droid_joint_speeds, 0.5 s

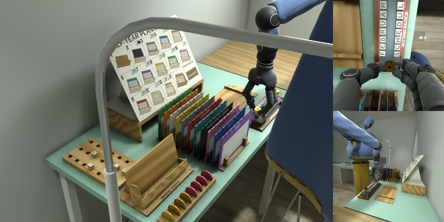R joints 93 45 -118 127 -67 -14 -31, 543 -223 74, -1 1 -100, -94 -34 0, 18, tips 0 -21 176, 15 19 177, -15 20 177. Torso joints 811. Base. Camera -278 716 856, 71 -44 -56, -53 -85 0

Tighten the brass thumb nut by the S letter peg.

[-0.06, 0.03, 0.08, 0.00, -0.06, -0.01, 1.75, 0.99, 0.000, 0.019, -0.009, 0.000, -0.017, -0.005, 0.000, -0.016, -0.005, -0.001, 0.000, 0.000, 0.000]
